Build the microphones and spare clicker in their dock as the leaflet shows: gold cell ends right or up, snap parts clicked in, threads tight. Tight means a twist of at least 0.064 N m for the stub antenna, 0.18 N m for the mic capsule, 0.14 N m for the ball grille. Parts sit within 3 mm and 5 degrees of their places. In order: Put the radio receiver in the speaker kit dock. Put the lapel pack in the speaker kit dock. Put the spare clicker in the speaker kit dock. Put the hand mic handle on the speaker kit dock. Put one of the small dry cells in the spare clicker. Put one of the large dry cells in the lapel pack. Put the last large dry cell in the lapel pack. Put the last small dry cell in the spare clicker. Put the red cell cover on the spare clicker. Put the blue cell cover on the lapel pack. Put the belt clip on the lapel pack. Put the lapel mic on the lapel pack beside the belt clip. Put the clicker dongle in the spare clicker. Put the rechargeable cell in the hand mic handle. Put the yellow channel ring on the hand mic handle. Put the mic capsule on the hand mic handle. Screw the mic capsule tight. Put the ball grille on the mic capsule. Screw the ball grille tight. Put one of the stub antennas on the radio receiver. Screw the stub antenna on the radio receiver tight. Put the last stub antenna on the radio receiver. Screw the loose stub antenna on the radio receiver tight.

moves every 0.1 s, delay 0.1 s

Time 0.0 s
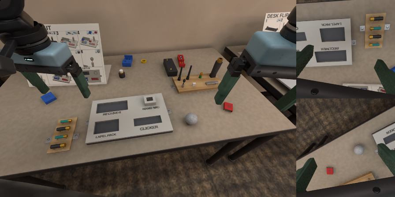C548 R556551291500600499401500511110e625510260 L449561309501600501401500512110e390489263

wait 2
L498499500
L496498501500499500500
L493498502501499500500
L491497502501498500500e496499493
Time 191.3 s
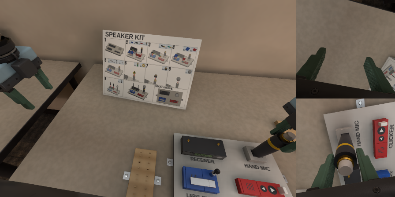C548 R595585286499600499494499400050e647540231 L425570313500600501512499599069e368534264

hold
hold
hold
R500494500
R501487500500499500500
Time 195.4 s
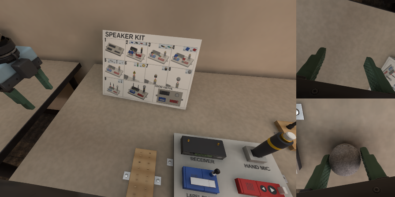C548 R629617251498600500599502511049e644540179 L425570313500600501512499599069e368534264

R500500500500500500490
R500500500500500500490
R499500500500500500490
hold
R500500500
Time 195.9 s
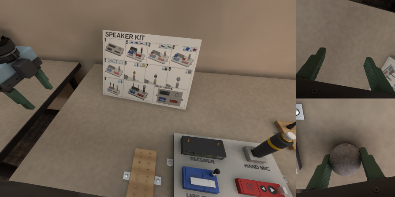C548 R629617251498600501599502511049e644540179 L425570313500600501512499599069e368534264

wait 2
R500496500
R500491500500499500500
R498484502500495500500
R496478504500489500500
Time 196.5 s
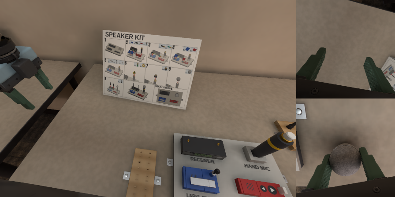C548 R629613251498600501599502515049e644540178 L425570313500600501512499599069e368534264

R493473508499479500500e503503504
R489470512499469500500e505504510
R485469516500460500500e506502519
R483471517500454500500e507502524
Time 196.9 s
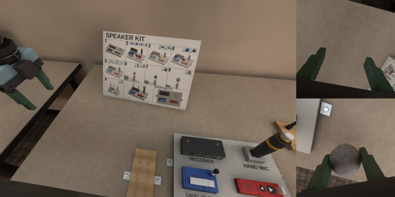C548 R624601256498600500583501555049e645541182 L425570313500600500512500599069e368534264

R483470518500451500500
R483470519500451500500
R482471519499451500500
R482470519499451500500
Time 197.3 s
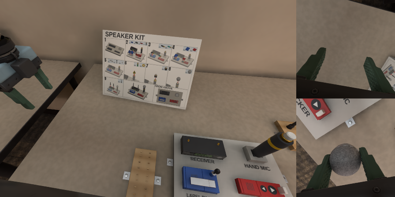C548 R617588264499600499524501597049e649541194 L425569313500600501512499599069e368534264

R483470518500451501500
R483471518500451501500
R482471518500451500500
R482472518500451500500e499493536
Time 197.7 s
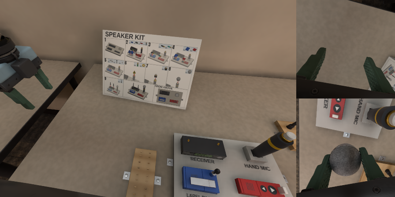C548 R610575271499600499452500588049e650539209 L425569313500600501512499599069e368534264

R483476519500450500500e498490535 Le501498499
R483482518499451500500e496492533
R483488518499451500500e496494531
R483493518500452500500e495496529
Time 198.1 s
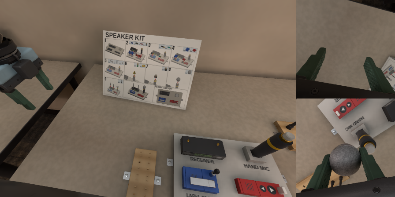C548 R602567279500600498405500532049e649536224 L425570313500600500512500599069e368534264

R484498517500455500500e495497525
R485503515500459500500e495498521
R489505512500469501500
R493505508500479500500
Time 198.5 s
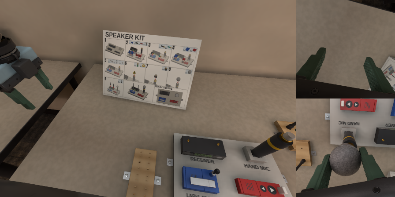C548 R596567286500600498404500473049e646535234 L425570313500600501512499599069e368534264

R496506504501489500500
R498506501
R500505500500499500500
R501504500
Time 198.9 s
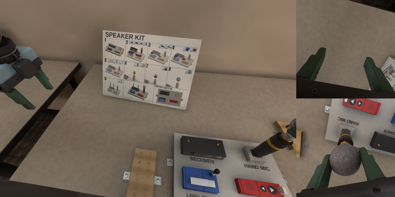C548 R595570287500600499407500463049e646536235 L425570313500600501512499599069e368534264

hold
hold
hold
R500503499
R500506500
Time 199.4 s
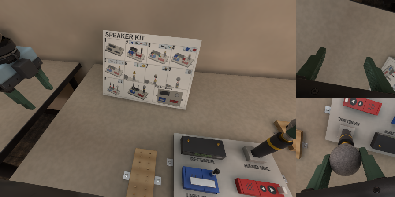C548 R595570287500600499407500463049e646537234 L425570313500600501512499599069e368534264

R500507500
R500507500
R500507500
R500507500
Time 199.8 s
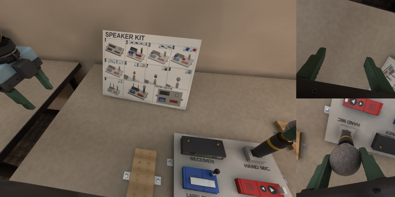C548 R595573287500600499407500463049e646538234 L425570313500600501512499599069e368534264

R500506500
R500505500
R500505500
R500504500
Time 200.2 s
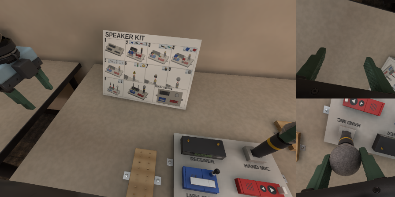C548 R595576287500600499407500463049e647538233 L425570313500600501512499599069e368534264

R500503500
hold
hold
R500501500501522500500
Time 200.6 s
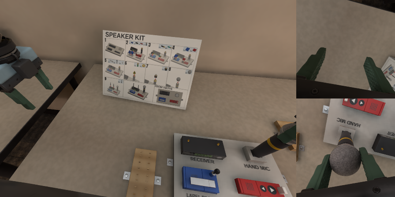C548 R595577287500600499407500463049e647539233 L425570313500600501512499599069e368534264

R500501500501544500500
R500500499500552500500
R500500499500553500500e501496498
R500500499500553500500
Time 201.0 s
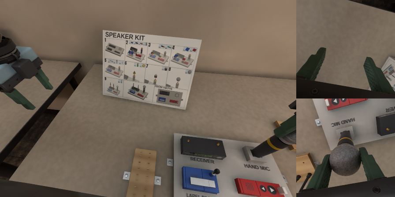C548 R595577287500600499406500533049e647538233 L425570313500600500512500599069e368534264

R500500500500553500500
R500500500500553499500
R499500500500552499500
R499500500500552499500e501497500
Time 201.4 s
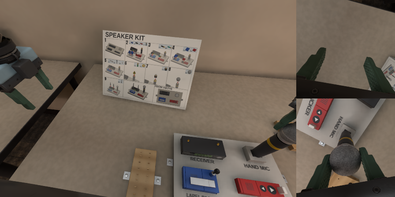C548 R595577287500600499457501590049e647538233 L425570313500600501512499599069e368534264

R499500500500553500500
R499500500500552500500
R499500500500552500500
R499500500500553500500
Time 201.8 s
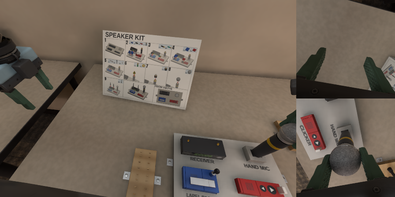C548 R595577286499600499533501594049e647538233 L425570313500600501512499599069e368535264

R499500500500553499500e500496500 Le501500500
R499500501500553499500
R499500501500552500500
R500500501501552500500
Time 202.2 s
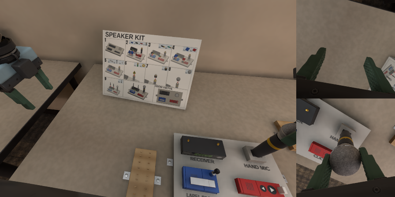C548 R595577286499600499591501542049e647537232 L425570313500600501512499599069e368534264

R500500501501552499500
R500500501501552499500e500497500
R500500501501552499500
R500500501500553499500
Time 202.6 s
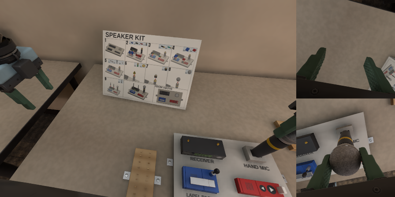C548 R595578287499600499594500466049e647537232 L425570313500600501512499599069e368535264

R500500501500553499500
R501499501500553499500e500497500 Le501500500
R501499501500552499500
R501499501500552499500
